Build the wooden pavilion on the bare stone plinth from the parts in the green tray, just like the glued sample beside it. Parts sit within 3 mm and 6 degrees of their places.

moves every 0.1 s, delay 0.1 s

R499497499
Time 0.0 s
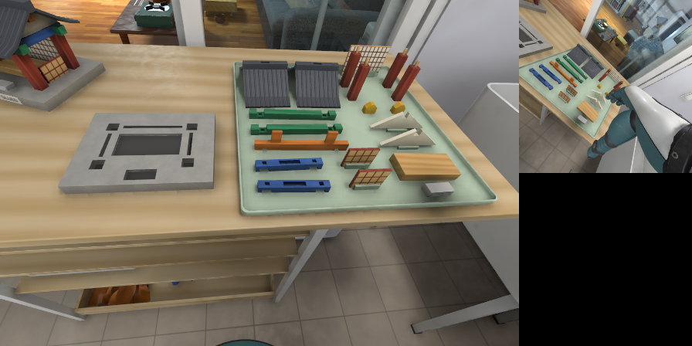C553 R583519290500600500474500597096t515488623i521606624m504606625r487607622l472604602e619524214

R499496498e502502504
R499492498e503499503
R499486497501500500500e504493503
R499480497e505487503
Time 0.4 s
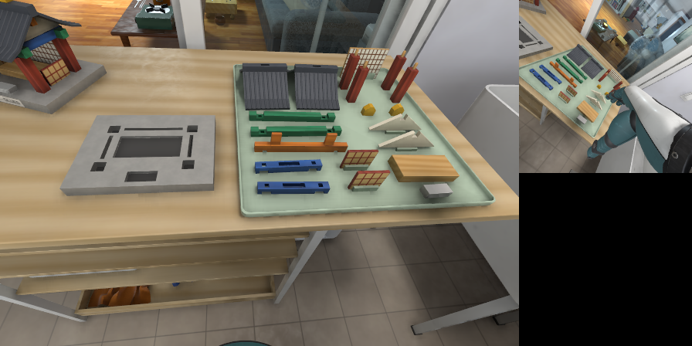C552 R583519291500600500474500596096t515488623i521606624m504606625r487607622l472604602e618525215

R499476497e505481502
R498473498e502473496
R498470499e498464489
R498472499e500470494
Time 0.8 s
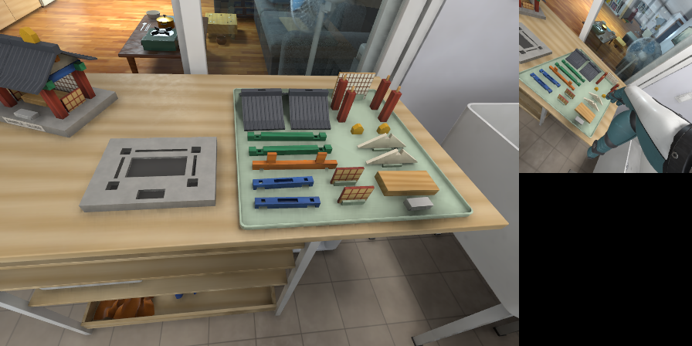C549 R582521296500600501473499596096t515488623i521606624m504606625r487607622l472604602e617527219

R498474499e503476499
R499477500e505480502
R499476500e504479500
R498476500e504478500
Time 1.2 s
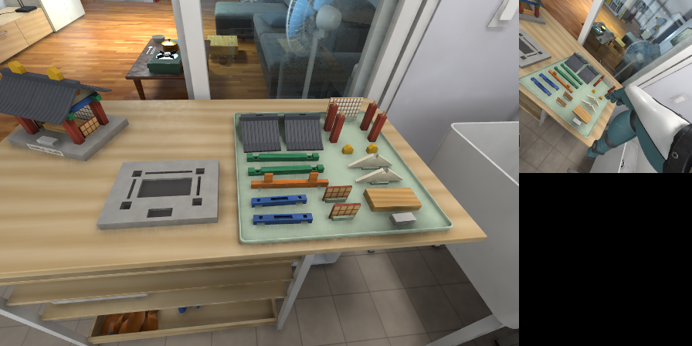C546 R580523302500600501473499596096t515488623i521606624m504606625r487607622l472604602e615525222

R498476500e503477500
R498476501e502477499
R498476501e502476498
R498476501e502476498
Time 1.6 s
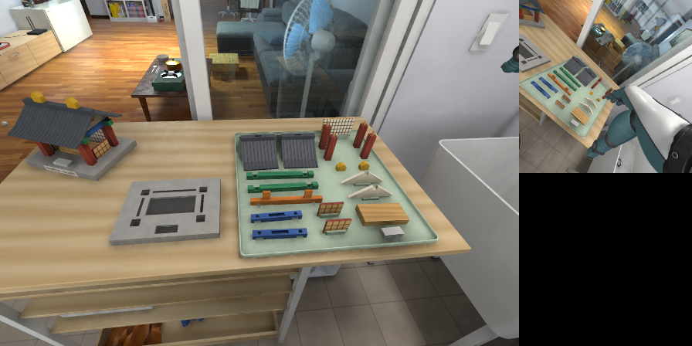C544 R578525308500600501473499596096t515488623i521606624m504606625r487607622l472604602e614525226

R498478500e504480501
R498478501e504481501
R498476501e501477499
R498477501e502477499
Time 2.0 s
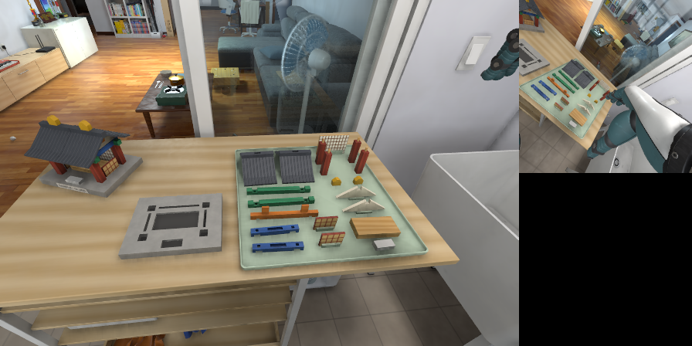C541 R577527313500600501473499596096t515488623i521606624m504606625r487607622l472604602e612524229

R498478501e502478500
R498478501e501479500
R498479501e502480501
R498479501e502481501
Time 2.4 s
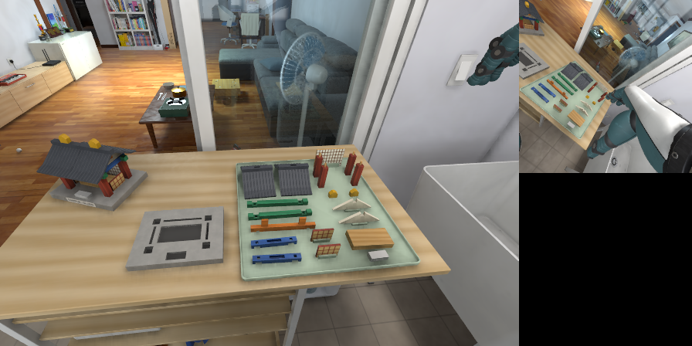C540 R575528317500600501473499596096t515488623i521606624m504606625r487607622l472604602e611522230

R498480502e502481502
R498482502e505485504
R497487501e510496510
R497492501499500500500e508501509
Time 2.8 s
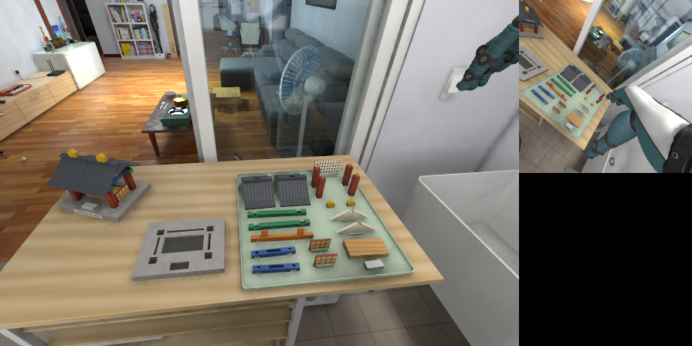C538 R575530320500600501473499596096t515488623i521606624m504606625r487607622l472604602e610521233

hold
R498499501
hold
hold
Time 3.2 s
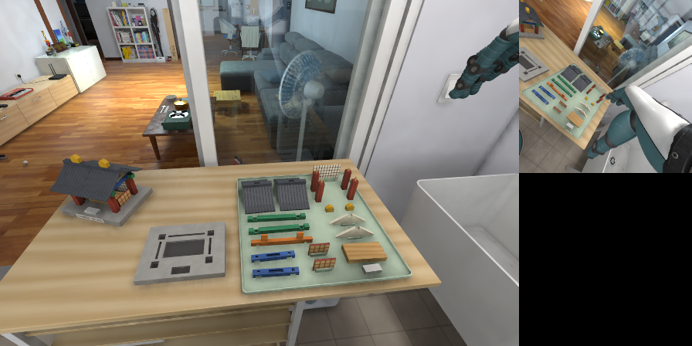C538 R574532321500600500473500596096t515488623i521606624m504606625r487607622l472604602e611524235

hold
hold
Ri501500500r500494501l500499500
Ri502500500m501500500r500467498l502482507
Rm502500500r502438474l505451500
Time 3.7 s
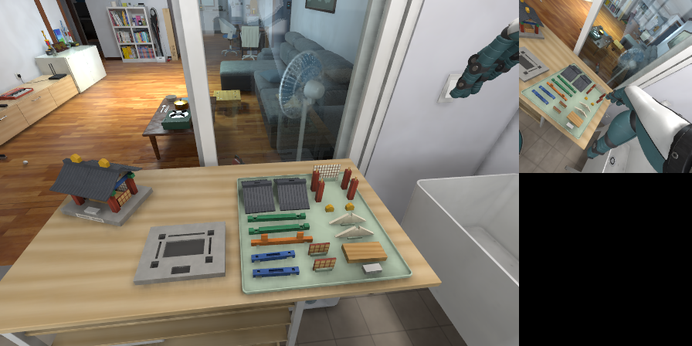C538 R574532321500600500473500596096t515488623i521606624m504606625r487606622l472604602e611523235

Ri502500500m502500500r502443453l507437475
Rr503467451l505454453
Rr502492470l503481460
Rr500499490l500499479
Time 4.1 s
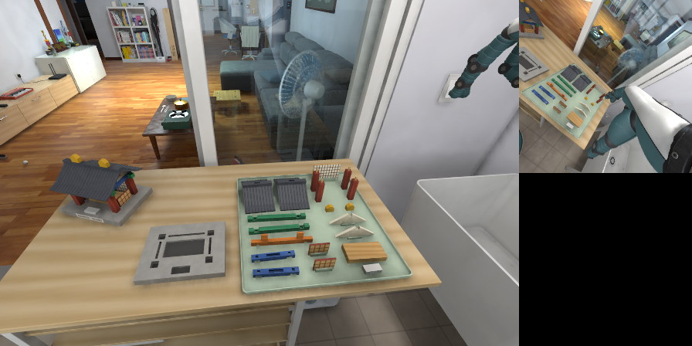C538 R574532321500600500473500596096t515488623i524605624m506606625r490541580l478539582e611523235

Rl501500496
Rr500501496l501501496 B499502501
Rl500501497 B495508503
Rl500501498 B489518505
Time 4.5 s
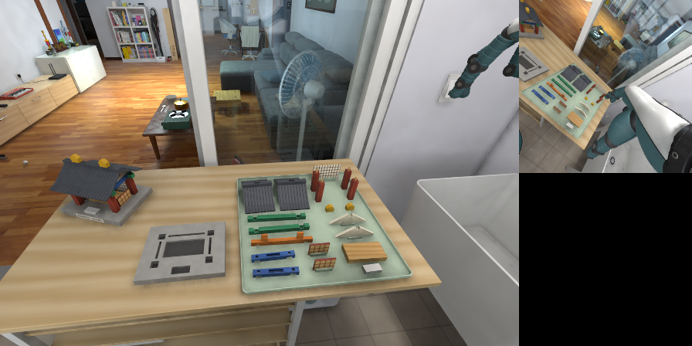C538 R574532321500600500473500596096t515488623i524605624m506606625r490540569l479538562e611523235

Rr500500499 B484527508
B479535511
B475541514
R498496499 B473544515
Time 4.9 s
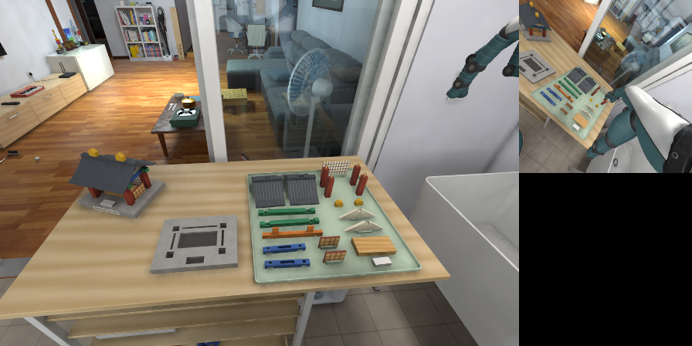C538 R573532320500600500473500596096t515488623i524605624m506606625r490540566l479539560e608522232

B472545515
B473544514
B475540513
B479535511
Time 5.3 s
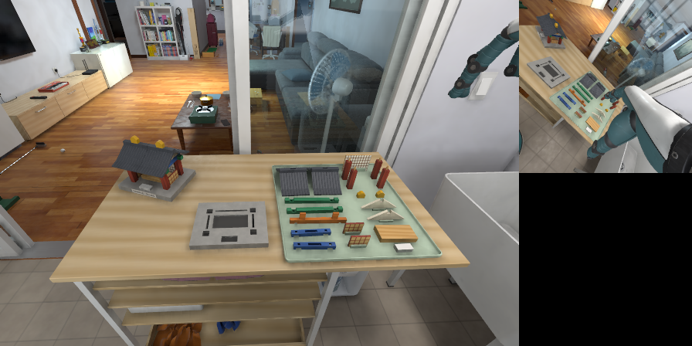C538 R574531321500600500473500596096t515488623i524605624m506606625r490540566l479539560e612523235

B484527509
B489518506
B495509503
hold
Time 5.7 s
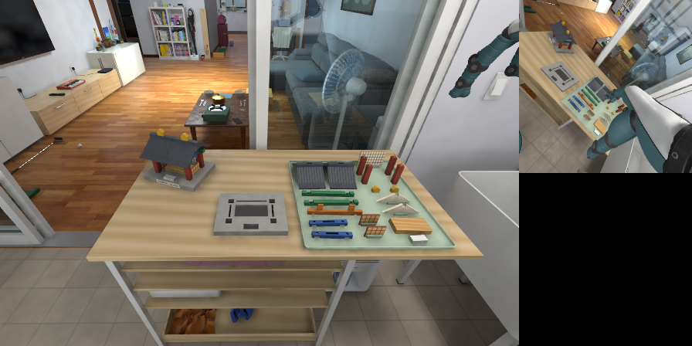C538 R575531322500600500473500596096t515488623i524605624m506606625r490540566l479539560e613524237

hold
hold
hold
hold
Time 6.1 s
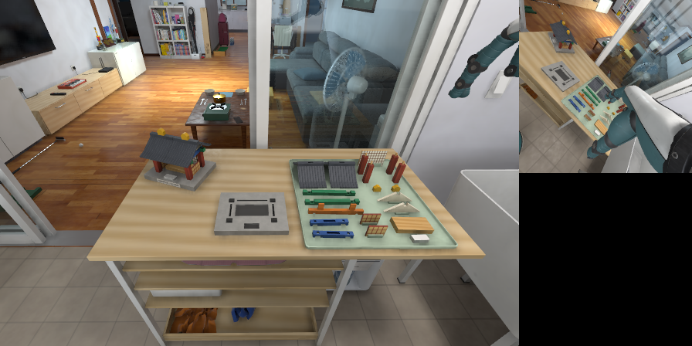C538 R574532321499600500473500596096t515488623i524605624m506606625r490540566l479539560e611523234

hold
hold
hold
hold
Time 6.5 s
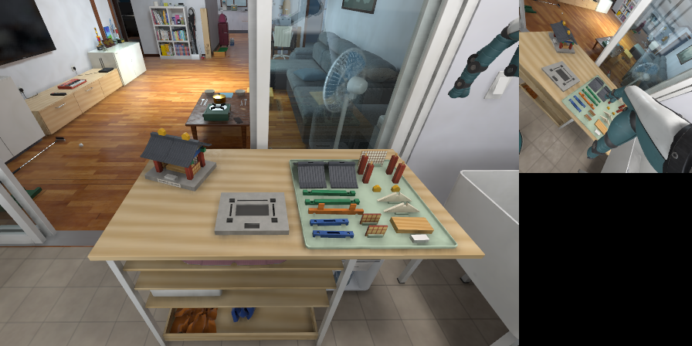C538 R574531321500600500473500596096t515488623i524605624m506606625r490540566l479539560e611523235

hold
R497498502
R497498505502500500500
R497499509503499500500
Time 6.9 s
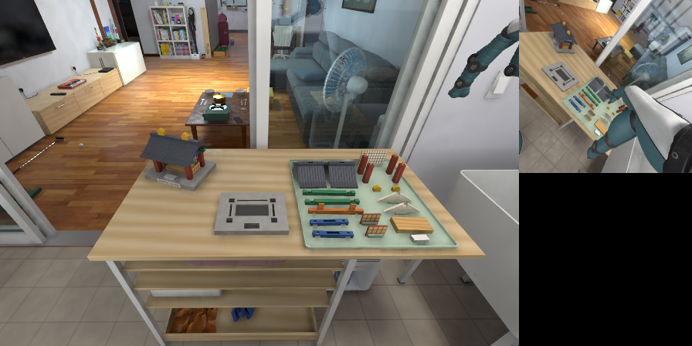C538 R574532321500600500473500596096t515488623i524605624m506606625r490540566l479539560e611523235

R497499512503499499500
R498499515504499499500
R497499518506498500500
R496500521507498500500
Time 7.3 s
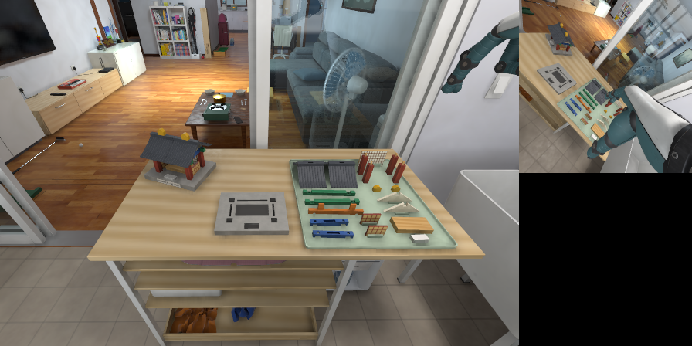C538 R574532326500600505472495596096t515488623i524605624m506606625r490540566l479539560e611523237

R496500523507498499500
R495500525508497499500
R494499527510497499500
R493500529511497499500
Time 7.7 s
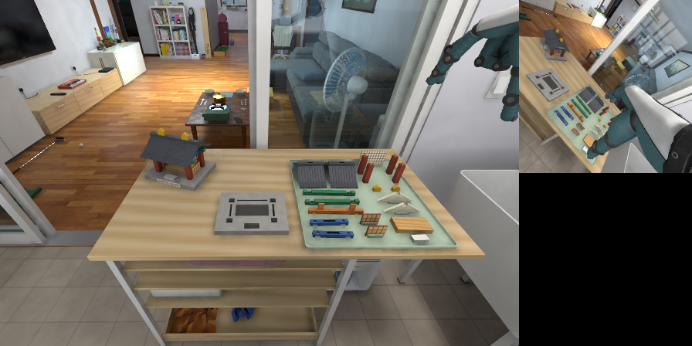C538 R573533337500598517467484593096t515488623i524605624m506606625r490540566l479539560e613527244

R493500530511496499500
R492500531512495499500
R491500532513495500500
R489501532514494499500
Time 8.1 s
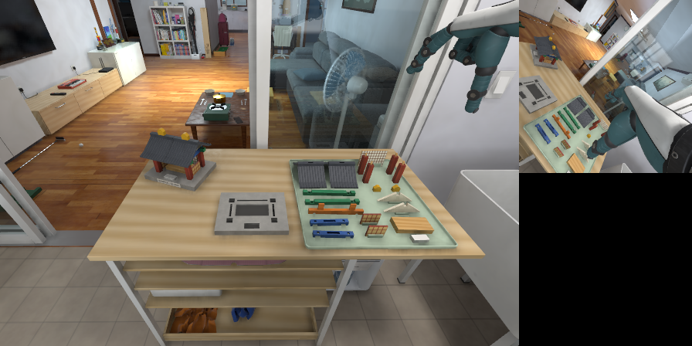C538 R571533349500595531462471588096t515488623i524605624m506606625r490540566l479539560e614530249

R488501531515494499500
R486501530516494499500
R485501529517493499500
R484502528517492498500
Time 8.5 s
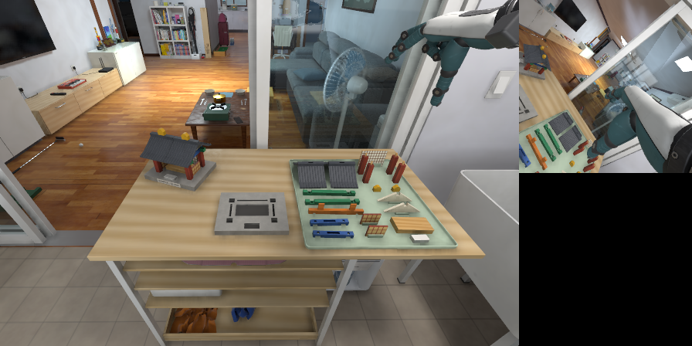C538 R566534364497585553454452574096t515488623i524605624m506606625r490540566l479539560e615542259

R483503525518492498500
R482502522519492498500
R482502519519492497500
R484500515520493494500
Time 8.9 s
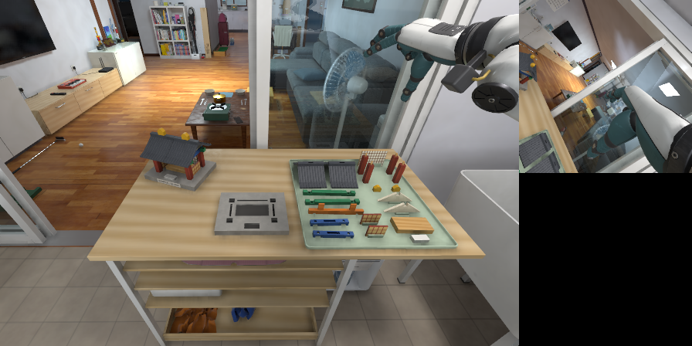C538 R560535374493571571445438556096t515488623i524605624m506606625r490540566l479539560e615551265

R487498511521493491500
R489496508522494489500
R491494505523495485500
R492494503523496481500e500509501
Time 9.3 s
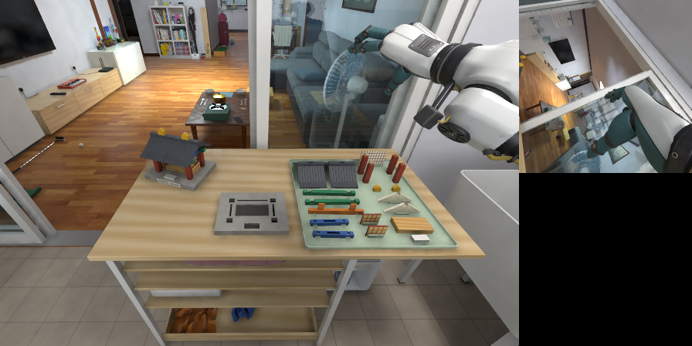C538 R555534380492544590430433527096t515488623i524605624m506606625r490540566l479539560e614562269

R491493500523496478500e500501499
R489496498523495475500e501499499
R487500496523494473500
R484506494522493472500
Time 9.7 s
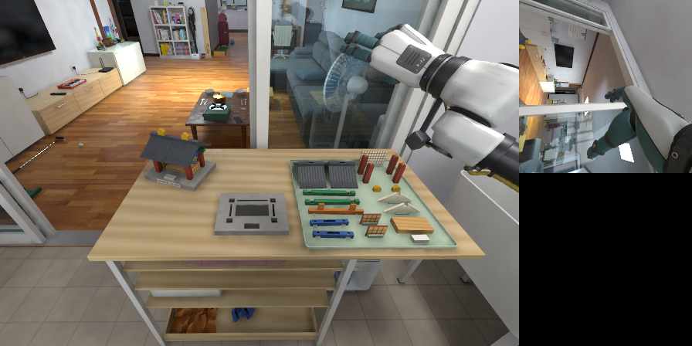C538 R552532380496517599412452505096t515488623i524605624m506606625r490540566l479539560e614563269

R481509491522492470500
R480512489523491469500
R480512486525491469500
R479511484528491468500
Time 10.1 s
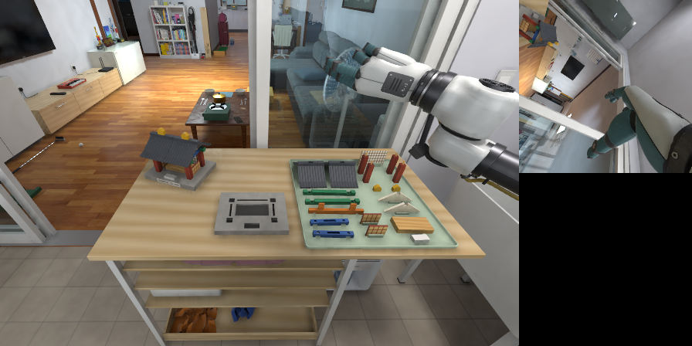C538 R543535376483483597401502483096t515488623i524605624m506606625r490540566l479539560e614564268

R480508482532491468500
R480506481535491468500
R480506481537492469500
R480508481539492469500e493528506
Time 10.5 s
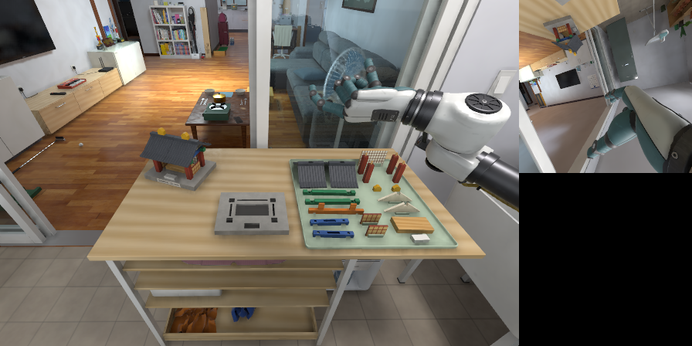C538 R535538368460457581415549484096t515488623i524605624m506606625r490540566l479539560e614569269

R480512482539492469500e490533508
R480516485537493469500
R480521488536493469500
R481524490536493469500
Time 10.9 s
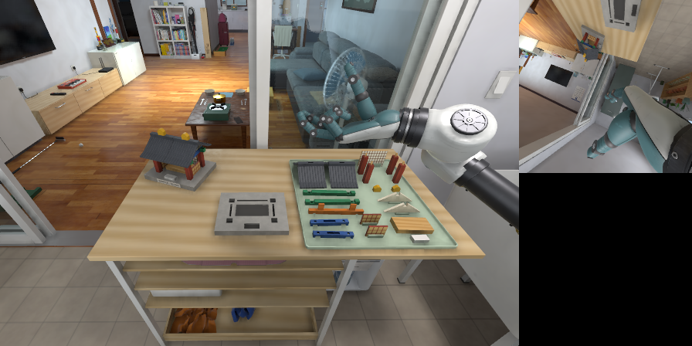C538 R525545358425447541451585520096t515488623i524605624m506606625r490540566l479539560e609583273

R482528493534493469500
R484530496532493469500
R486532500529493470500
R488533504528493470500
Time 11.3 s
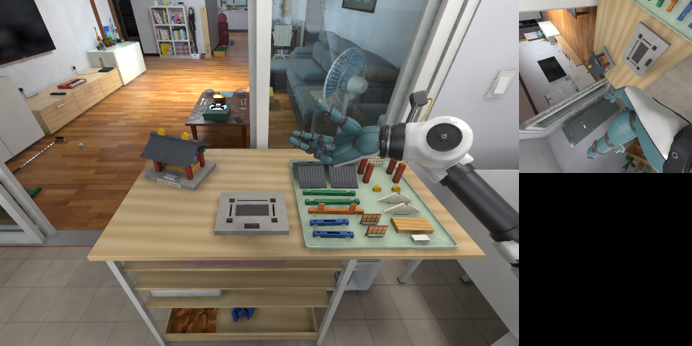C538 R519557355406469514481581555096t515488623i524605624m506606625r490540566l479539560e604590276

R491533506526493469500
R493532508524494470500
R495532510522494471500
R498531511520494471500
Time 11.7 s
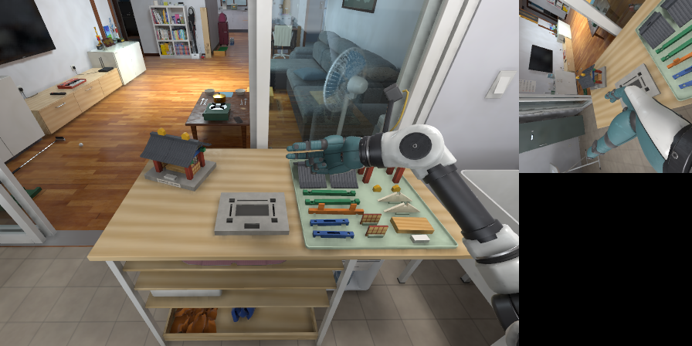C538 R515575358401516499508553584096t515488623i524605624m506606625r490540566l479539560e595599282

R500528512517494471500
R501526513515494472500
R503525513513494473500
R504522512512494475500
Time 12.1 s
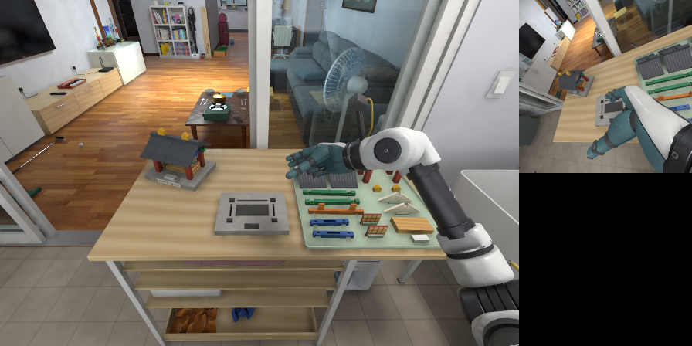C538 R516590364416555499515526595096t515488623i524605624m506606625r490540566l479539560e588604287

R505519512510494476500
R506517512508495476500
R507515511506496477500
R507512509505496479500
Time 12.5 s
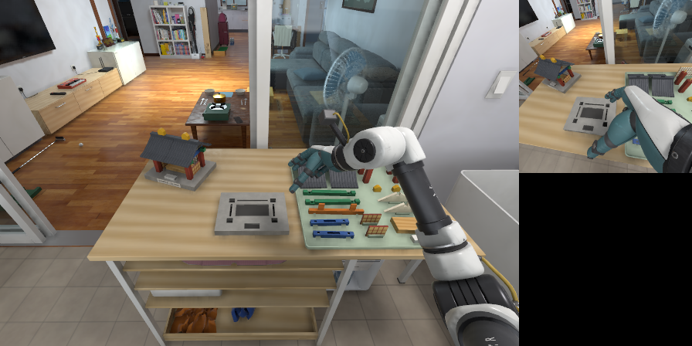C538 R519600369441581502513507599096t515488623i524605624m506606625r490540566l479539560e580607292

R507510508504496481500
R507508507503496482500
R507507506502496483500
R506505505501497485500
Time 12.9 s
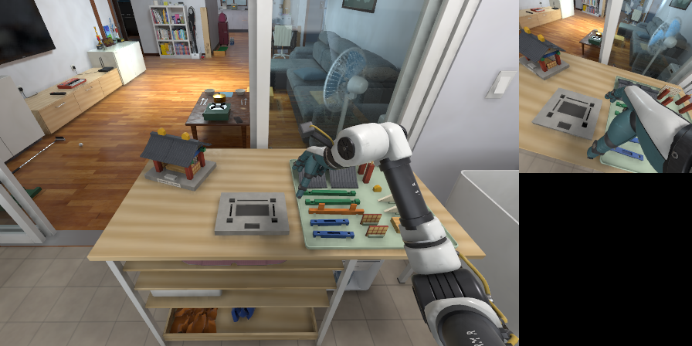C538 R524605373465594503508500600096t515488623i524605624m506606625r490540566l479539560e574608295

R505504504501497486500
R504502502500497488500
R505502502500498489500
R504501502499498490500
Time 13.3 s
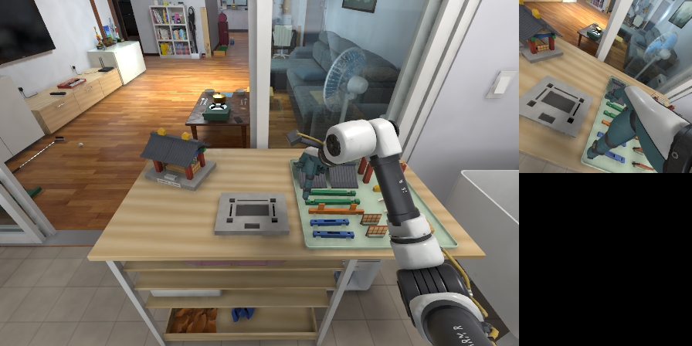C538 R527607375482598502503498600096t515488623i524605624m506606625r490540566l479539560e570608297

R503500501499498491500
R502499500499499493500
R502500499500499495500
R502499499500499496500
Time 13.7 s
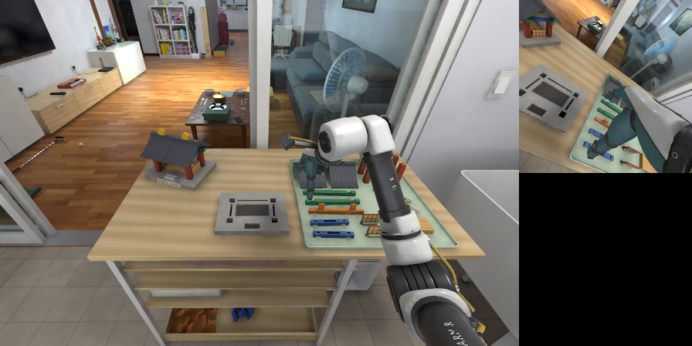C538 R529609376495600501501500600096t515488623i524605624m506606625r490540566l479539560e567609299

R501499499500499496500
hold
hold
hold
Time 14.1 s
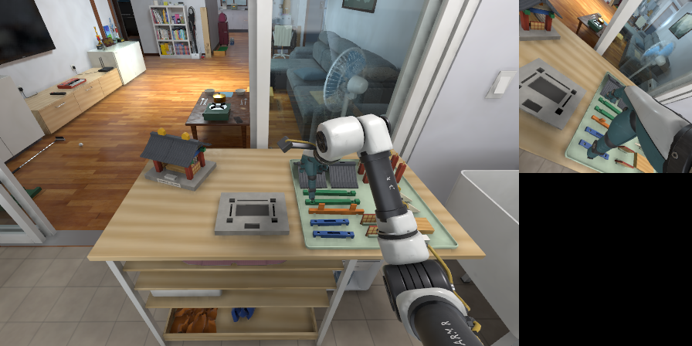C538 R530609376500600500499500600096t515488623i524605624m506606625r490540566l479539560e566609299

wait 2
R499497498
hold
R499497498
hold
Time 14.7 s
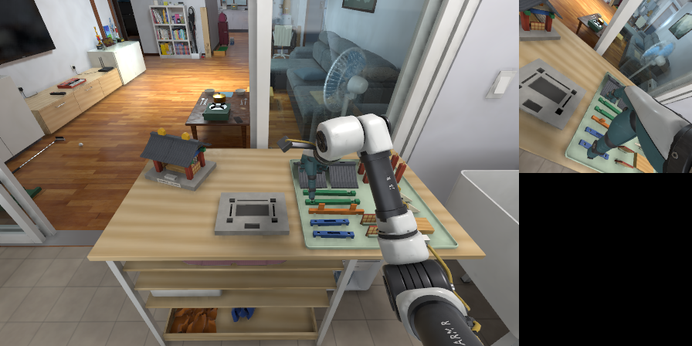C538 R530609376500600500499500600096t515488623i524605624m506606625r490540566l479539560e566609299

hold
R505500498500503500500t500501500m500499500
R512503497500506500500i500498501
R523507496500511500500t500505501i500496501m500497500r500500499l500500499
R532511495500516500500t500503501i500497501m500496500l501500500
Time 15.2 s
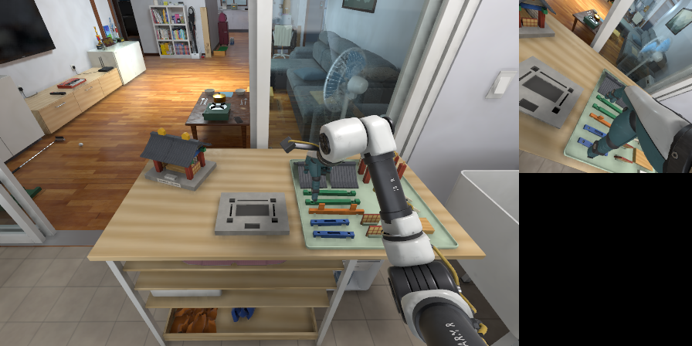C538 R536611375500600500508500600096t515490623i524604625m506605625r490540566l479539560e570609297

R537512494500518500500
R538513494500519499500t500502501i500498500m500496500
R538513495500519499500t500506501m500499500l500500499
R538514495500519500500t500504500i500496500m500497500l499500500
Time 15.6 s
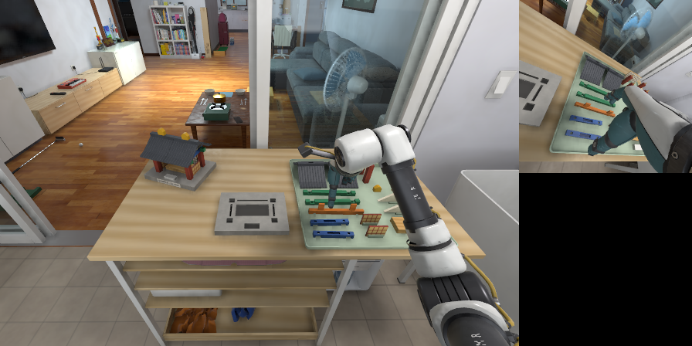C538 R552617374500600500535500594092t515493625i524600626m506601625r490540566l479539560e580607291

R538513495500519500500t500508502i500497501m500496501l500500499
R538513494500519500500t500501499i500497500m500496500r500500501l500500501
R538513494500518499500t500507501i500496501m500496500r500500499l501500500
R539513494499519499500t500499498i500498499m500497499r500500501
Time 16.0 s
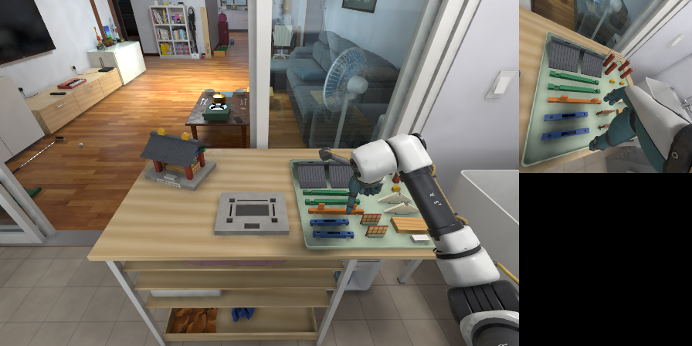C538 R569623372500600500560500580082t515499625i524596626m506597625r490540566l479539560e589604285

R538513495500519500500t500499500i500501500m500499500
R538513495500519500500t500508501i500496500m500494500r500500499l500500499
R538513495500518499500t500502499i500497499m500497500r499500500l500500501
R539513495500519499500t500508500i500497500m500496500r500500499l500500499
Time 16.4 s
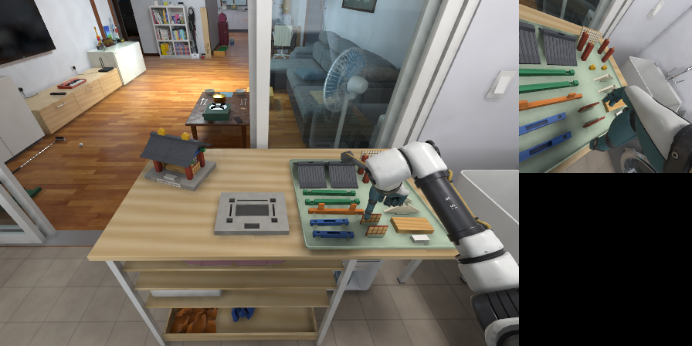C538 R586630370500600500580500560072t515504626i524592626m506592625r490540565l479539559e595601282

R538513494500519500500t500497499i500499500r500500501l500500501
R538513494500519500500t500504500i500496500m500495500r500500499l500500499
R538514495500519499500t500513500i500491500m500490499r500500497l500500498
R538513495500518499500t500502500i500497500m500497500r500500501l501500500
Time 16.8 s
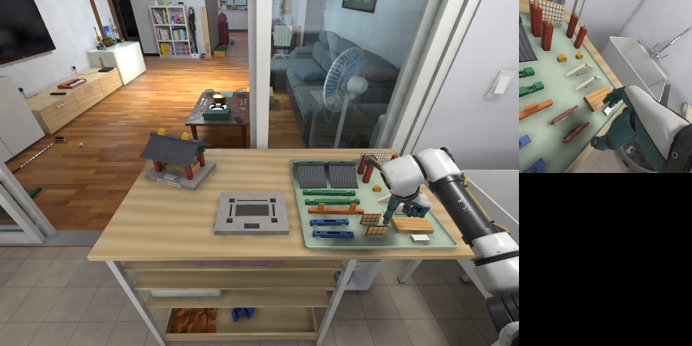C538 R600636368500600500592500539069t515505625i524590626m506589625r490540565l479539559e597599281

R538512494500518500500t500500499m500498500r500500501l500500501
R528508494500513500500t500494500i500501500m500503501
R511503497501506500500t500497499l500500501
hold
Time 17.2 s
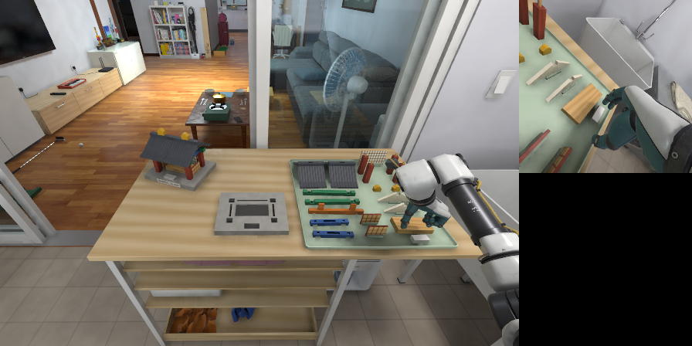C538 R614641366499600500598501517064t515507625i524587626m506586626r490540566l478539560e597597281

hold
hold
hold
hold
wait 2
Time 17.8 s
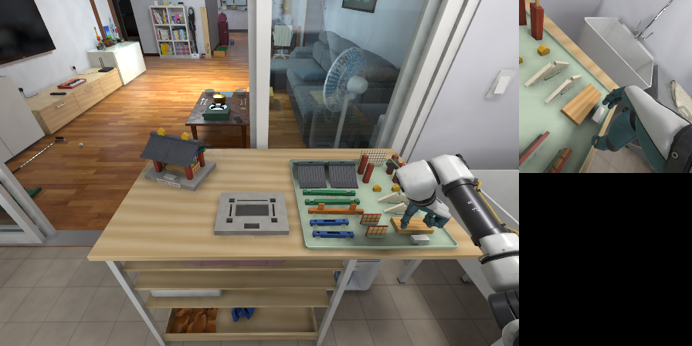C538 R614641366500600500598500517065t515507624i524587626m506587626r490540566l479539560e597598281

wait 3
R495496503502500502500t500504501m500499500
R491494508506500504500t500509500i500498500m500497499r500500499l500500499
R485492514510500507500t500504501i500501500m500499500r500500501l501500500
R481490519513500510500t500499500i500499500
R478488521515501511500r500500501
